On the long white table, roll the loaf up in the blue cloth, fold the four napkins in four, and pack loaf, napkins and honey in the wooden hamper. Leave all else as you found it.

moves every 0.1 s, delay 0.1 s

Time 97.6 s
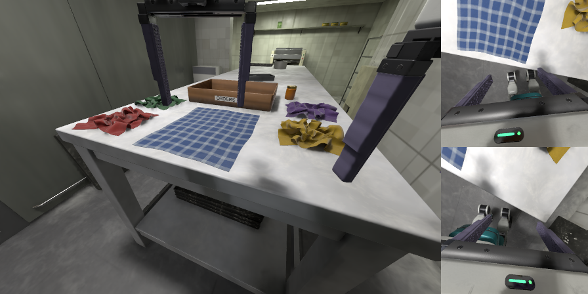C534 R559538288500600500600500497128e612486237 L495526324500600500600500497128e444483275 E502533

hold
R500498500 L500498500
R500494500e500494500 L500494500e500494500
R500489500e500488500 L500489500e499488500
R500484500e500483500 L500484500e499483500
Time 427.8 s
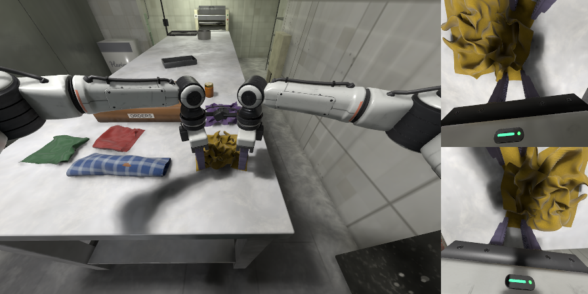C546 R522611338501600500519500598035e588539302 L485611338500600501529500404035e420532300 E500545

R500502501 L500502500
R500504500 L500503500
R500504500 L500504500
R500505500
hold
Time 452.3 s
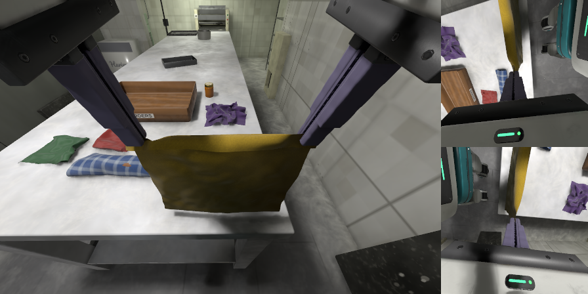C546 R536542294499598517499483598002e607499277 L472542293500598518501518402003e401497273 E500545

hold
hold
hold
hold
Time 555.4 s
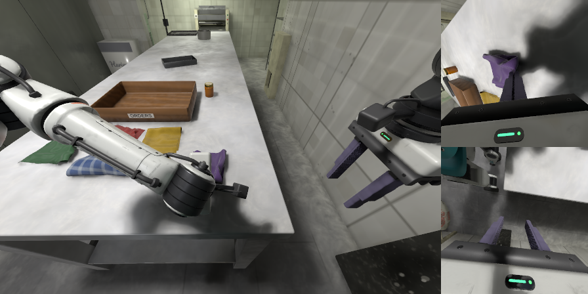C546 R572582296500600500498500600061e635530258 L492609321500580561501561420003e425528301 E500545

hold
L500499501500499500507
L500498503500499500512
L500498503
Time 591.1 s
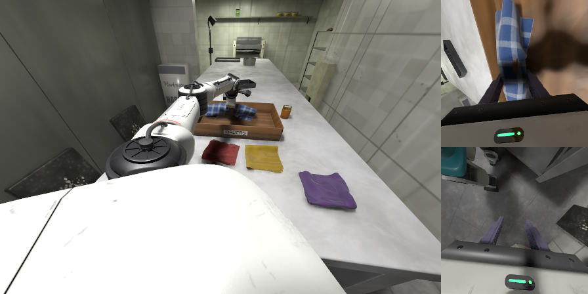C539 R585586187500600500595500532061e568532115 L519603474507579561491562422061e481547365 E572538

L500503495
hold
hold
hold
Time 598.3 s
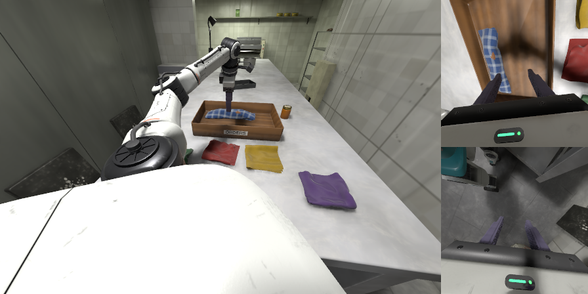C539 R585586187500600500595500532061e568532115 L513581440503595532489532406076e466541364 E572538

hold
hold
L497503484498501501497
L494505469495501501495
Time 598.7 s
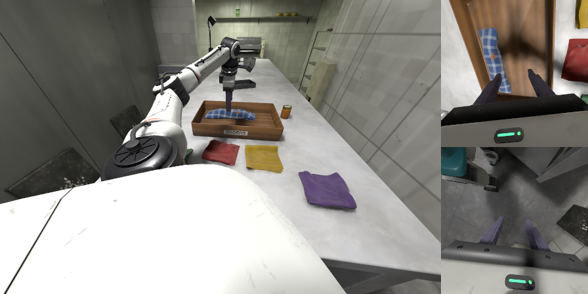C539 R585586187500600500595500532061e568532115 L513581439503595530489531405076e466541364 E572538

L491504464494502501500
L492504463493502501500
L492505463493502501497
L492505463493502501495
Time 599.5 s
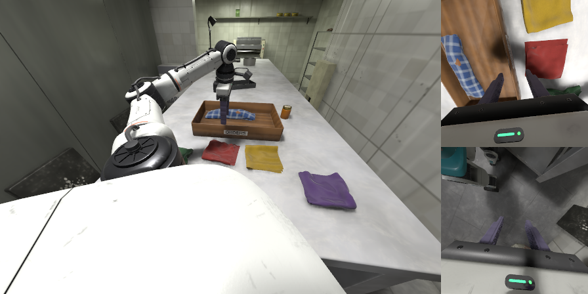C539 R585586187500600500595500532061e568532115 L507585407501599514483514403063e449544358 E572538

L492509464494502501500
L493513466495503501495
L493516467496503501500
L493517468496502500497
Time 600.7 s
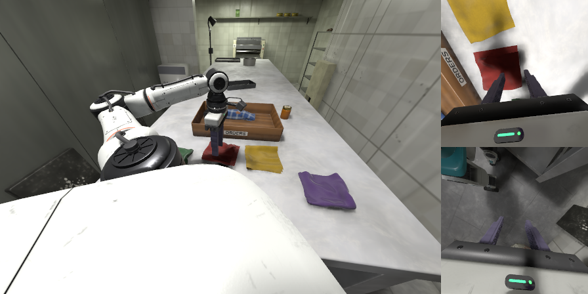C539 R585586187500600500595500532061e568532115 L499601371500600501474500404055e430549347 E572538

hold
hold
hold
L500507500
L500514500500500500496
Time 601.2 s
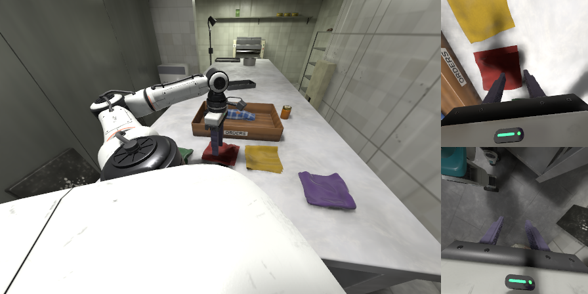C539 R585586187500600500595500532061e568532115 L499601371500600500474500404052e430549347 E572538

L500516500
L500515500
L500515499
L500516500500500499500
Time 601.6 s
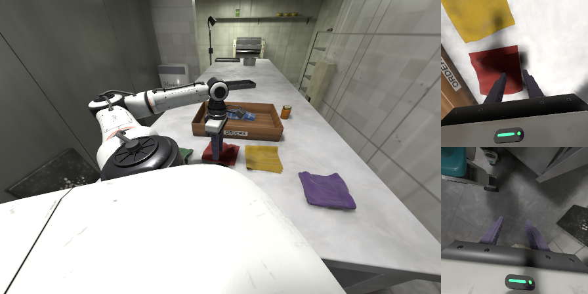C539 R585586187500600500595500532061e568532115 L500608371500600500474500404048e429548346 E572538

L500516500
L500514500
L500508500e501504500
L499503500
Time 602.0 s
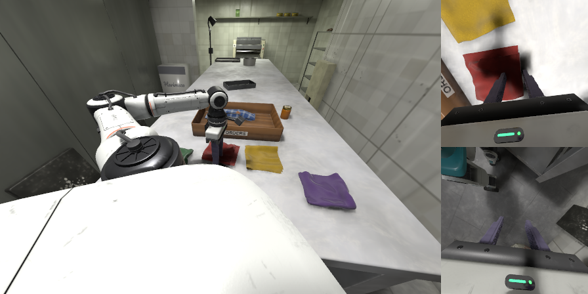C539 R585586187500600500595500532061e568532115 L500614371500600500474500404048e429548346 E572538

hold
hold
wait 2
L500502500
L500503500
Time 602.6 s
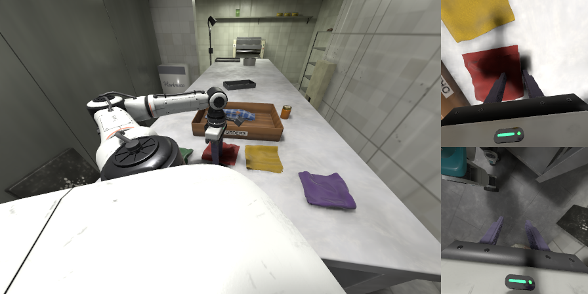C539 R585586187500600500595500532061e568532115 L499614371500600500474500404048e428549345 E572538

L500503500
hold
L500503500
L500504500
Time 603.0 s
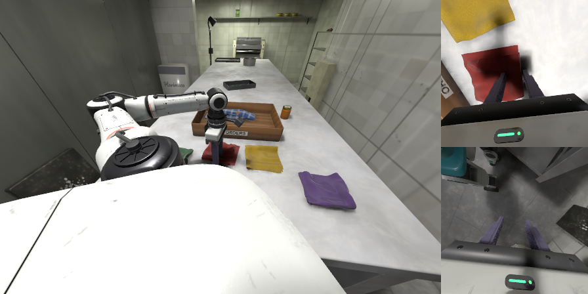C539 R585586187500600500595500532061e568532115 L499615371500600501474501404047e429549345 E572538

L500505500
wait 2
L500505500499500500495
L500505501
L500505502498500501490
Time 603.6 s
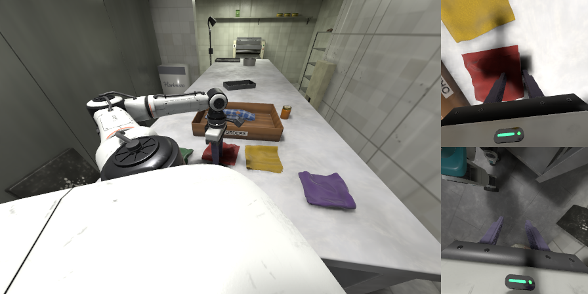C539 R585586187500600500595500532061e568532115 L499615372501600501474501404047e428548346 E572538

L500505502498500501500
L500505502499500500493
L501505502499500500500
L500505502498500501496
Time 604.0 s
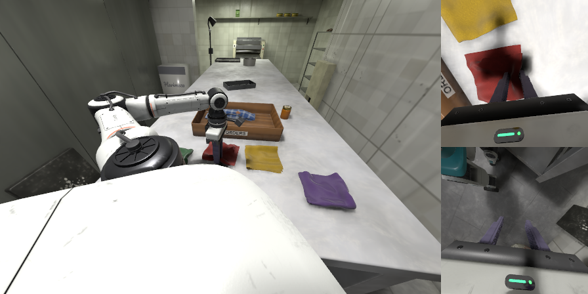C539 R585586187500600500595500532061e568532115 L500615373501600501474501404031e429548346 E572538

L500505503
L500505503499500500495
L501505503
L500505503499500500494
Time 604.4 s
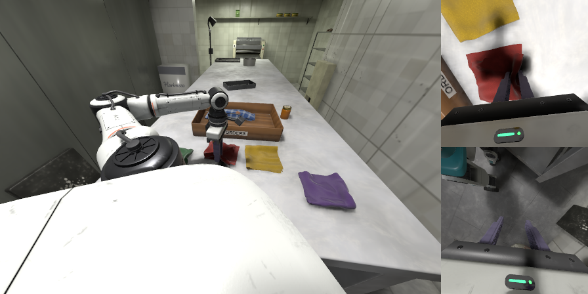C539 R585586187500600500595500532061e568532115 L500615374500600500474500404022e430548347 E572538

L500506504
L500506503
L500506503
hold
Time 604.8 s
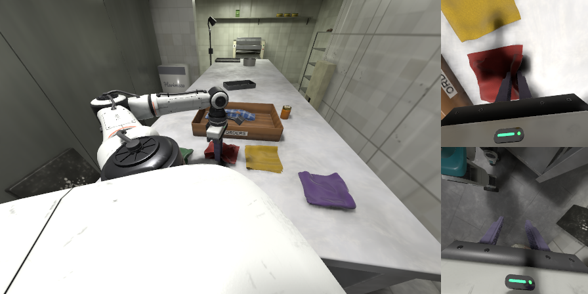C539 R585586187500600500595500532061e568532115 L500615375501600500473500404016e430548347 E572538

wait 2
L500505502500500500497
L500505503
L501504504
L501504504
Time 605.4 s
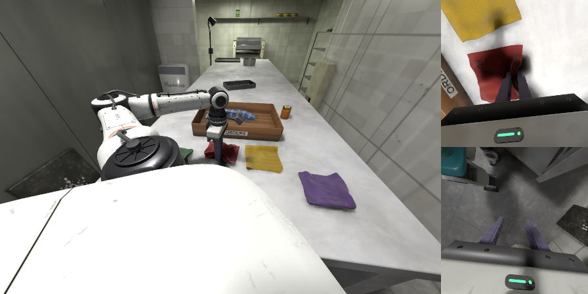C539 R585586187500600500595500532061e568532115 L500615375501600500473500404016e430548347 E572538

L500504504500500500497
L500504505
L500504504500500500497
L500503503
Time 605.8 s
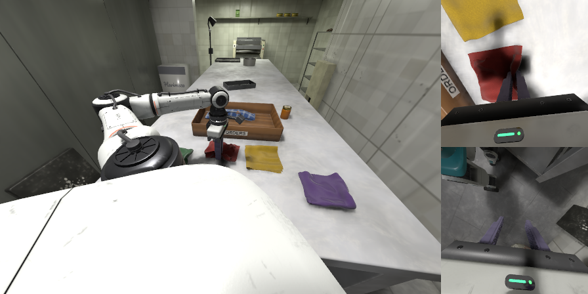C539 R585586187500600500595500532061e568532115 L501615376501600500473500404012e431548348 E572538

hold
L500504501500500500497
hold
L500503501500500500497
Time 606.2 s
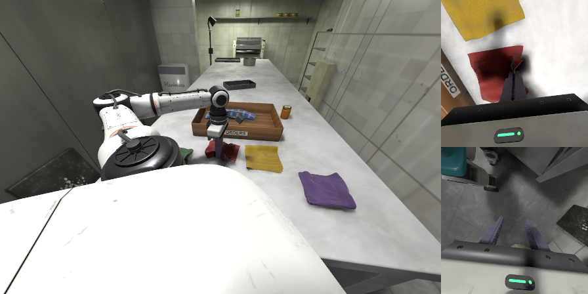C539 R585586187500600500595500532061e568532115 L501615376500600500473500404004e431548348 E572538

hold
hold
L500503501500500500507
hold
L500498501
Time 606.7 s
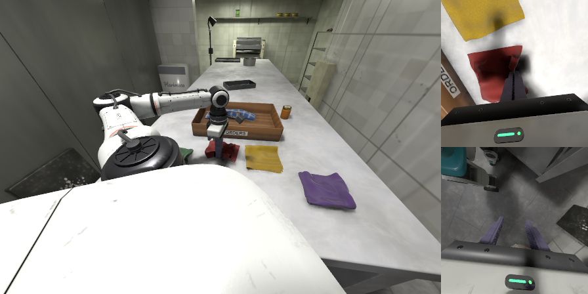C539 R585586187500600500595500532061e568532115 L501615376500600500473500404003e431548348 E572538

L500489500
L500479499500499501500
L500473499501499501500
L500472499
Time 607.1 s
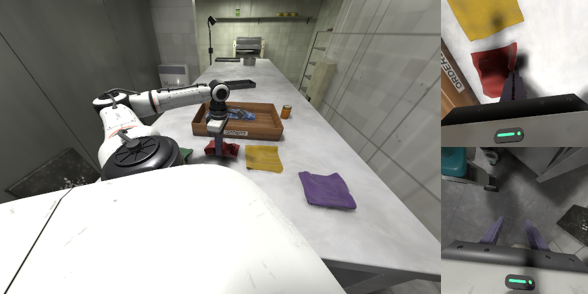C539 R585586187500600500595500532061e568532115 L501608376500600500474500403003e431547348 E572538

L499472500502500500500
L498472501503499500500
L498472502503499500500e500492501
Re500500500 L499472502503500500500e500486500
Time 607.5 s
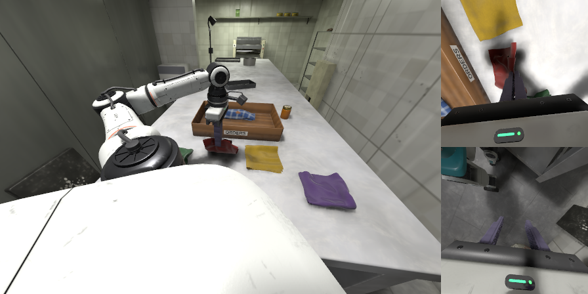C539 R585586187500600500595500532061e568532115 L500596376500600504475504403003e432547348 E572538

L499472502503500500500e500485499
Re500500501 L498472502504499499500e499485499
L498472504504499499500e500487499
L498474508504499500500e501487500
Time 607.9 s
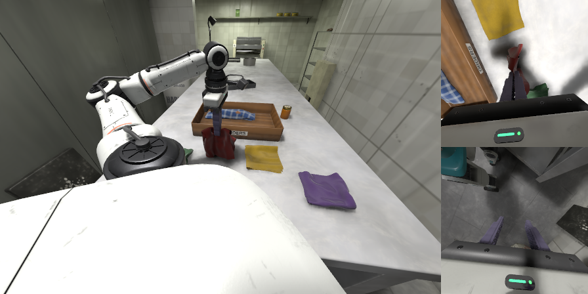C539 R585586187500600500595500532061e568532115 L499583377501600510476510403003e431541348 E572538

L498476514505499499500e501485499
L497477518507498499500e499484497
L497477519507498499500e497482495
L497477519507498499500e498482495
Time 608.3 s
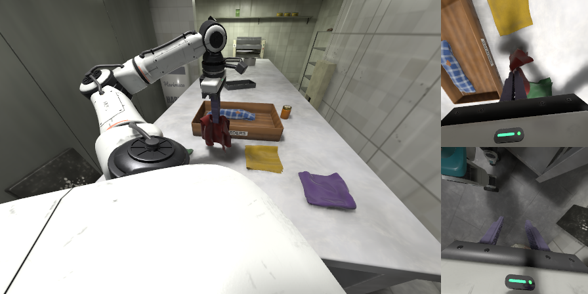C539 R585586187500600500595500532061e568532115 L498572384502598518478518404003e432534347 E572538

L497477519507498499500e497480493
L497477519507499499500e498478492
L498480520507499498500e498480492
L498484523507499498500e499483493
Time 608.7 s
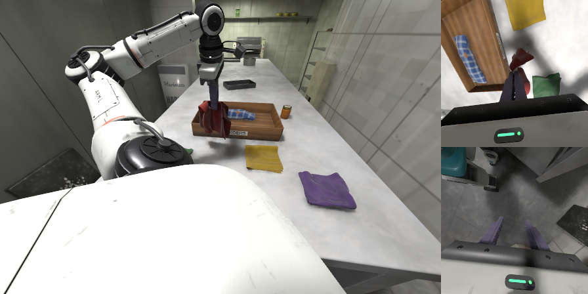C539 R585586187500600500595500532061e568532115 L497562392502596527480527406003e431525345 E572538

L497491527507499499500
L497496529507499499500
L498499530506499498500
L498498531506499498500
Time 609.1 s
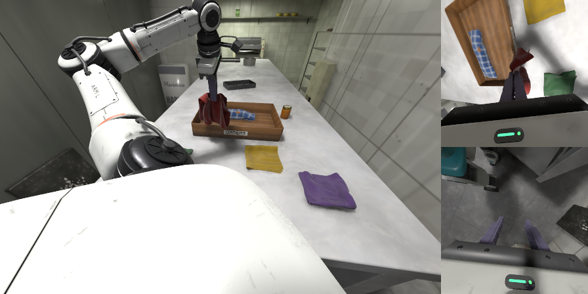C539 R585586187500600500595500532061e568532115 L496558404504593537482537409003e432521344 E572538

L497498530507499499500
L497499530507499499500
L498498530506499499500
L498498530506499499500
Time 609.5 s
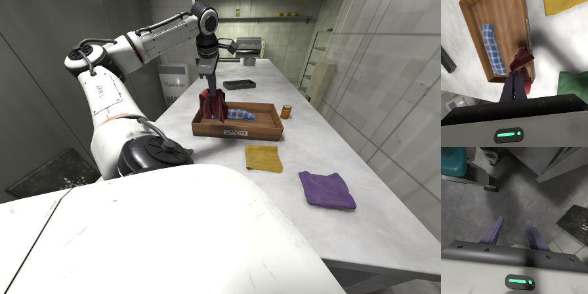C539 R585586187500600500595500532061e568532115 L494558417505589545485545412003e433522345 E572538

L498498530507498499500
L497498529507499499500
L497498529506499499500
L498500530506499499500
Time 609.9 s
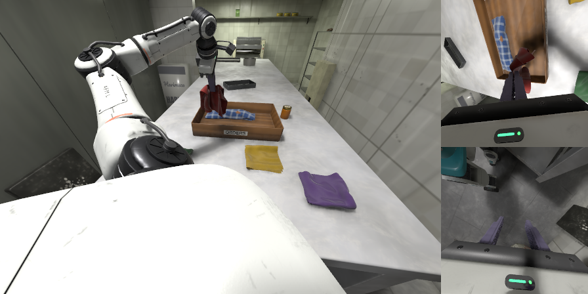C539 R585586187500600500595500532061e568532115 L493557430505585553487553416003e435523347 E572538

L500504529506499498500
L501506528505499499500
L501507528505499499500
L501508528505500499500
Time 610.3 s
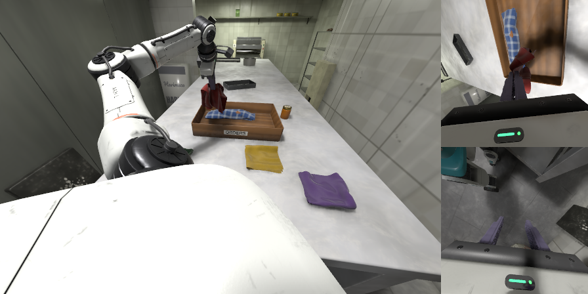C539 R585586187500600500595500532061e568532115 L493559443506581559489559420003e439526351 E572538

L501507528505500499500
L502507528505499499500
L502507529505499499500
L501507528505499499500
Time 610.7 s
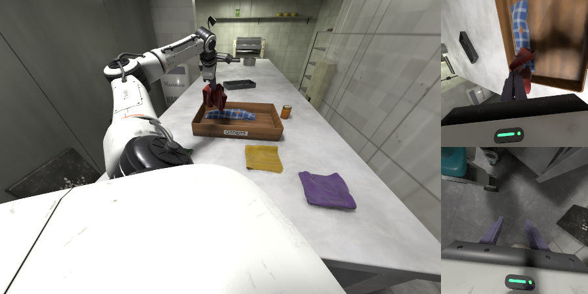C539 R585586187500600500595500532061e568532115 L493562456507577564490564424003e444529354 E572538

L501507528505500499500
L501507528505500499500
L501507528505499499500
L501506526505499499500
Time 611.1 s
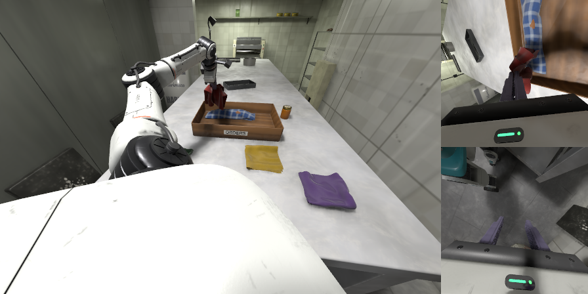C539 R585586187500600500595500532061e568532115 L494566468508572569492569428003e450534358 E572538

L501504515
hold
hold
hold
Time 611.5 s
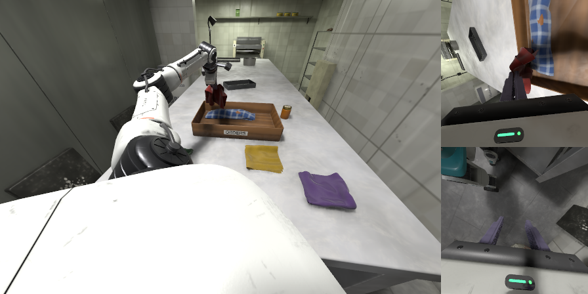C539 R585586187500600500595500532061e568532115 L494567473508570571493572431003e455538361 E572538

L500500500
hold
hold
hold
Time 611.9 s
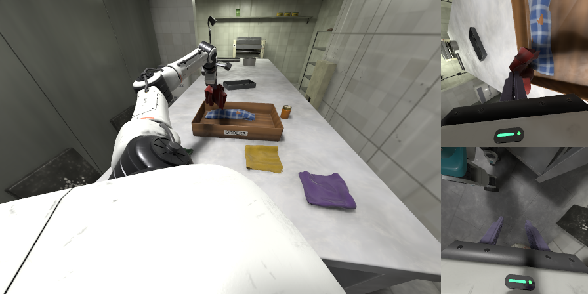C539 R585586187500600500595500532061e568532115 L494567473508570571493572431003e455538361 E572538

hold
hold
hold
hold
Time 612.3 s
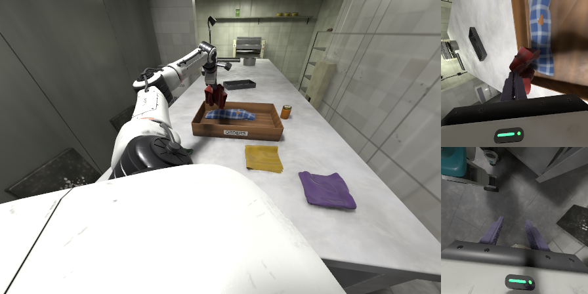C539 R585586187500600500595500532061e568532115 L494567473508570571493572431003e455538361 E572538

hold
hold
hold
hold
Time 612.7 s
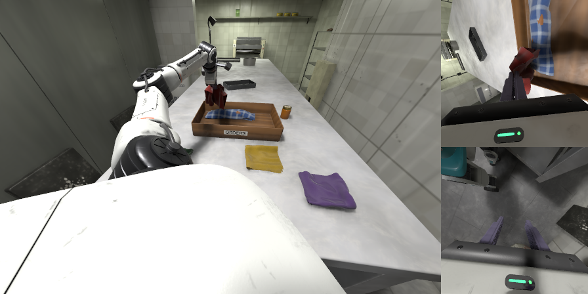C539 R585586187500600500595500532061e568532115 L494567473508570571493572431003e455538361 E572538

hold
hold
L500507501
L500514501
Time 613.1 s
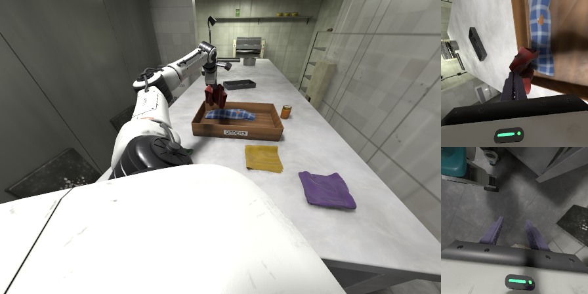C539 R585586187500600500595500532061e568532115 L494567473508570571493572431003e455538361 E572538

L500516501499500500500
L500516500
L500516499498500500500
L499515496498500501500
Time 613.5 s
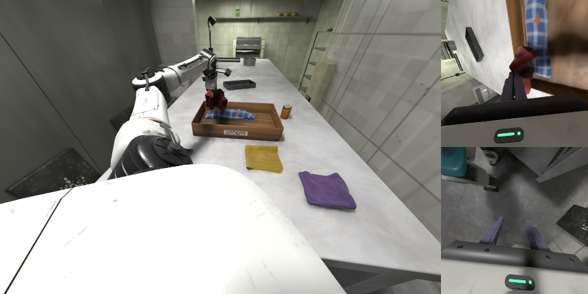C539 R585586187500600500595500532061e568532115 L494575474508570571493571430003e454538360 E572538

L499514492496501501500
L498512489495500500500
L498512487494500500500
L499512486494500501500
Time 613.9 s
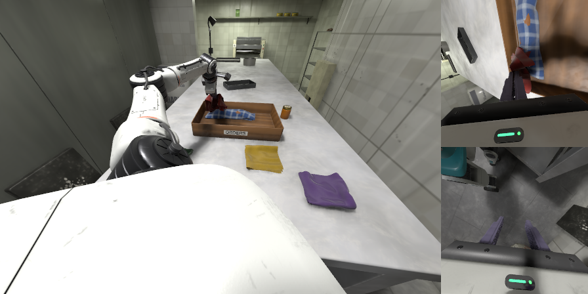C539 R585586187500600500595500532061e568532115 L493581470507575566492567426003e453537360 E572538

L498511486494500501500
L498511486494500501500
L498511486493500501500
L498511486493500501500
